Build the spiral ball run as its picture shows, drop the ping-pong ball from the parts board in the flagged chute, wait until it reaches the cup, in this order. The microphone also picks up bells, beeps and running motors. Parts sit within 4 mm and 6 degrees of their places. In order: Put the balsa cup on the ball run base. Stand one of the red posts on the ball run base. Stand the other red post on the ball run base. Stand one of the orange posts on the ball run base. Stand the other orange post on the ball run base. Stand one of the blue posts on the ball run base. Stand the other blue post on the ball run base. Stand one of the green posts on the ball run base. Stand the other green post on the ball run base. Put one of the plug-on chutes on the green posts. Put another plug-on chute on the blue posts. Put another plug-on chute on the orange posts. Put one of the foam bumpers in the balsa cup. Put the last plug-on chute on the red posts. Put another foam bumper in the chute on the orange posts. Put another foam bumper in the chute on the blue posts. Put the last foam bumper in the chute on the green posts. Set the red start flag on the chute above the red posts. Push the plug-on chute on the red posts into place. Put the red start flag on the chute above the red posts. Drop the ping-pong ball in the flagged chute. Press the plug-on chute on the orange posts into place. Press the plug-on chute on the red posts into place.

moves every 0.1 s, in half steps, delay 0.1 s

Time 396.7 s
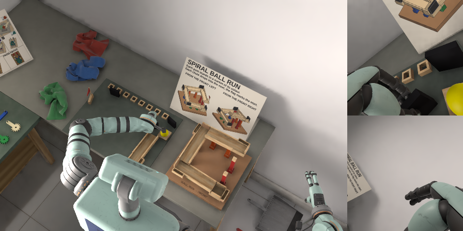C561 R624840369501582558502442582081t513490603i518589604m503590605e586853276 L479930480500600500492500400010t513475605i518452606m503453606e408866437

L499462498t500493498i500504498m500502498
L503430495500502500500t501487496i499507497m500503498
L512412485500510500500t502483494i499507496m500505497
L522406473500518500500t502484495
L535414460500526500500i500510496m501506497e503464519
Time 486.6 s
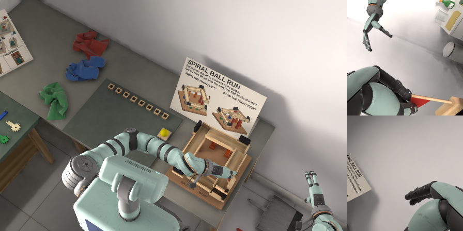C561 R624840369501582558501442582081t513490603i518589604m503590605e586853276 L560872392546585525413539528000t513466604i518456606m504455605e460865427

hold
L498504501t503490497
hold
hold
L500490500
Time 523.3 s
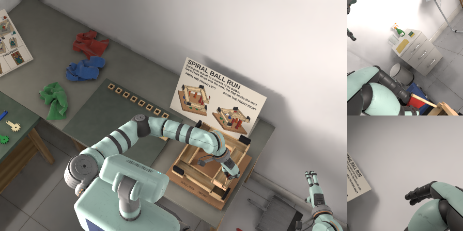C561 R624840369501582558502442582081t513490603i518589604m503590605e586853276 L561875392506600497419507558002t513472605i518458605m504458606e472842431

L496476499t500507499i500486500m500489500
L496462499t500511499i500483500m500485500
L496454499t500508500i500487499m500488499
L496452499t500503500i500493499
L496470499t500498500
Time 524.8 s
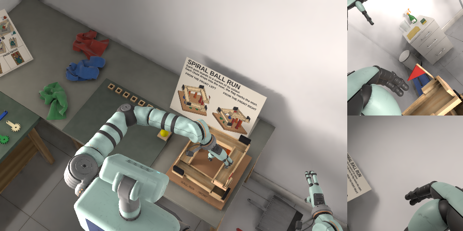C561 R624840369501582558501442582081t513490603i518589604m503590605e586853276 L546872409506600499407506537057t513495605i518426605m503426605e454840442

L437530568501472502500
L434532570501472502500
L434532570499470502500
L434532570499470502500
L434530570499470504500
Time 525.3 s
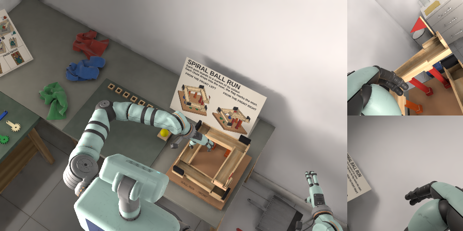C561 R624840369501582558501442582081t513490603i518589604m503590605e586853276 L529882429504600500400504509058t513496605i518425605m503426605e432844447

L436530572499470504500
L436532570501472502500
L436532570501472502500
L436536570499470502500
L437540568499470502500
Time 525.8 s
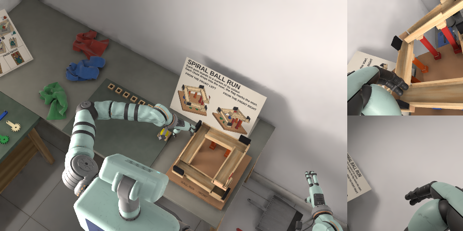C561 R624840369501582558501442582081t513490603i518589604m503590605e586853276 L512892449502600500402502480058t513496605i518425605m503426605e414847447

L440546565499472502500
L443552561499474502500
L448560557501476502500
L454568550501480502500
L463578540500482500500
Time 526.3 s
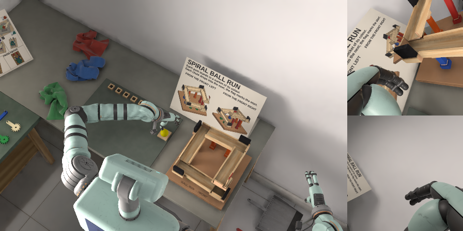C561 R624840369501582558501442582081t513490603i518589604m503590605e586853276 L497908466500600500409500458058t513496605i518425605m503426605e404852443

L472582530500486500500
L481574516
L492560506502498501500
L498534501
L499510498
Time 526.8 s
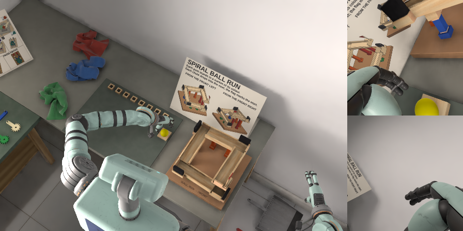C561 R624840369501582558502442582081t513490603i518589604m503590605e586853276 L493927471500600499412499452058t513496605i518425605m503426605e405861439

hold
hold
hold
hold
L498510499t500495500i500505500m500505500
L499522498501498498500
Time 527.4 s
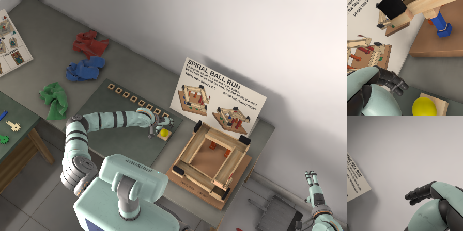C561 R624840369501582558501442582081t513490603i518589604m503590605e586853276 L493928471500600500412500452057t513495605i518426605m503426605e405862439

L499526498t500495500i500505500m500505500
L499526498500500500500t500496500i500505500m500505500
L498522499t500496500i500505500m500505500
L498514499t500496500i500505500m500505500
L499506498t500496500i500505500m500505500
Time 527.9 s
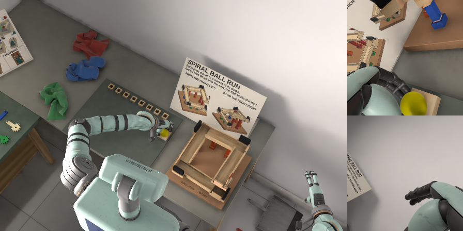C561 R624840369501582558502442582081t513490603i518589604m503590605e586853276 L493935471500600500413500451042t513489605i518434605m503435605e407866437

Lt500496500i500505500m500505500
Lt500496500i500505500m500505500
Lt500501500i500499500m500505500
Lt500497500i500502500m500500499
L498490499t500492499i500504499m500501499
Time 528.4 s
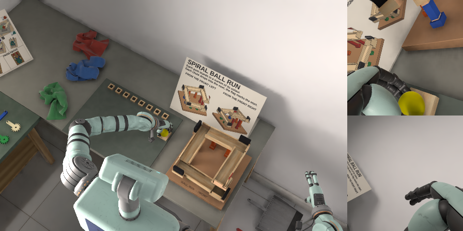C561 R624840369501582558502442582081t513490603i518589604m503590605e586853276 L493935471500600500413500451037t513488605i518437605m503439605e407866437

L498462499t501489498i500506499
L499428498t500492499i500504499
L502406492500498500500t501491499i500506499m500503500
L510396486i499507499m500504500
L518396478500496500500t501490499i499508499
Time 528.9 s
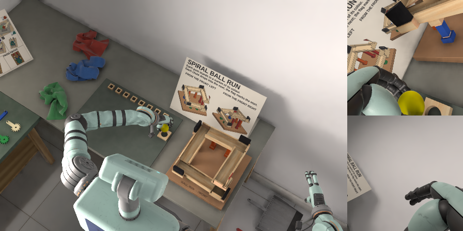C561 R624840369501582558501442582081t513490603i518589604m503590605e586853276 L494916469500600501413500450035t513485605i518438605m503438605e403857441

L527400470498494499500t501489498m500504499
L538410456498492499500
L550424443499490502500
L561444433499486502500
L567462426500484500500
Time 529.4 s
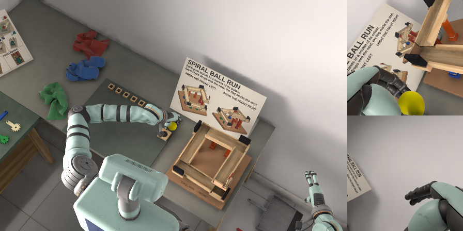C561 R624840369501582558502442582081t513490603i518589604m503590605e586853276 L506894456500600500418500442034t513485604i517438605m503439605e413851445

L570472423500486500500
L570476423500486500500
L570476423500484500500
L568478421500484500500
L568478421500486500500
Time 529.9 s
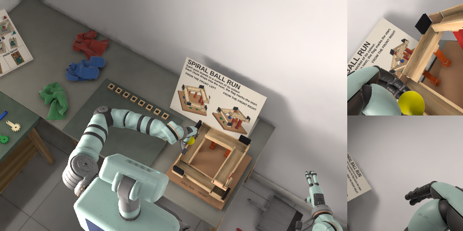C561 R624840369501582558502442582081t513490603i518589604m503590605e586853276 L526888434499600500428500431034t513485604i517438605m503439605e439852444

L568478423502486501500
L570478423502484501500
L570476423500484500500
L568480421500484500500
L566486422501486498500t499489498
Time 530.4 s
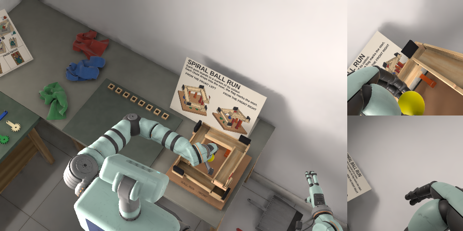C561 R624840369501582558502442582081t513490603i518589604m503590605e586853276 L546883413498600501439499421034t513485604i517438605m503439605e468848431

L559496433501488498500
L548510444500490500500
L528524466501494498500
L507532487
L498520499
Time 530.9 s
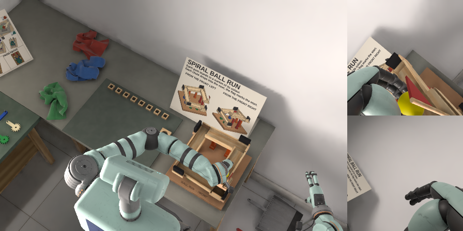C561 R624840369501582558502442582081t513490603i518589604m503590605e586853276 L557888400498600501446500416034t512485604i517438605m503439605e481848419

L496504501
L496498499
hold
Lt502489499
hold
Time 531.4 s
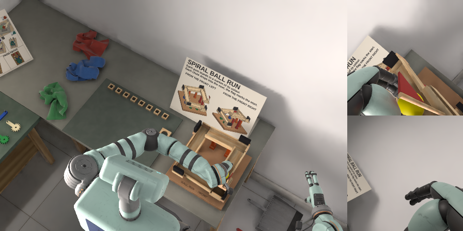C561 R624840369501582558502442582081t513490603i518589604m503590605e586853276 L557889400498600501445500416034t512485604i517438605m503439605e480849419

L498496501500498500500t501494499i500504499m500502499
Lt499500500i500500501m500500501
Lt499501500i500499500m500499500
Lt499501500i500498500m500498500
Lt500502499i500498499m500498499
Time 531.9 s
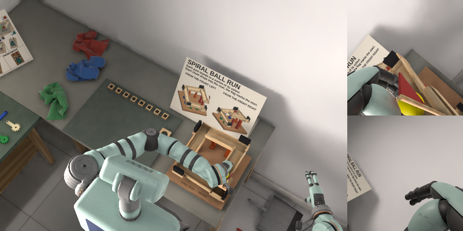C561 R624840369501582558501442582081t513490603i518589604m503590605e586853276 L557889400498600501446500416038t512487605i518436606m503437605e481848419

Lt500503500i500497500m500497500
Lt500507500i500492500m500491500
Lt501505500i500493500
hold
hold
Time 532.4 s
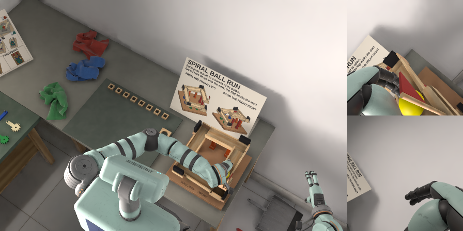C561 R624840369501582558502442582081t513490603i518589604m503590605e586853276 L557889400498600501446500416052t512493604i518429605m503429605e481848419

hold
L496496499
L496478499
L496446499
L491422504
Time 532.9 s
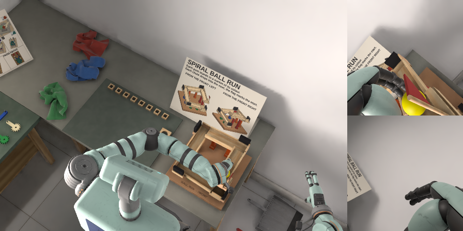C561 R624840369501582558502442582081t513490603i518589604m503590605e586853276 L557883400498600501446500416053t512493604i518428605m503428605e481846419

L478410513
L463414523e484436539
L445424535e465420555
L435434543e452416558
L432446546e445436552
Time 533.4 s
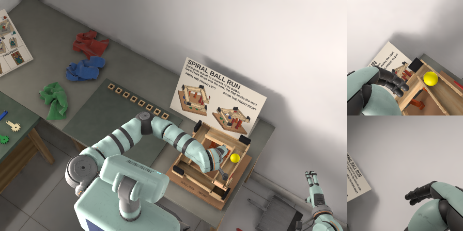C561 R624840369501582558501442582081t513490603i518589604m503590605e586853276 L546862408499600501446501416053t512493604i518428605m503428605e474828432

L438468540
L453496531
L470510519
L485506509
hold
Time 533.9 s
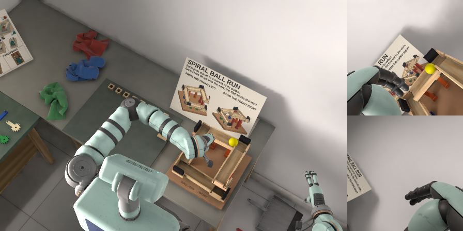C561 R624840369501582558502442582081t513490603i518589604m503590605e586853276 L536860416499600501446500416053t512493604i518428605m503428605e464825439

hold
hold
hold
Lt500501500i500499500m501499500
Lt500507500i500494500m501494500
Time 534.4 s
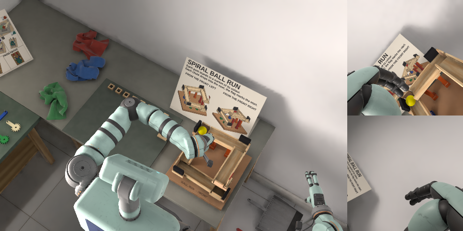C561 R624840369501582558501442582081t513490603i518589604m503590605e586853276 L536860416498600501446500416053t512493604i518428605m503428605e464825439

Lt500512500i500488500m500488500
Lt500516499i500485499m500484500
hold
Li500494499
hold
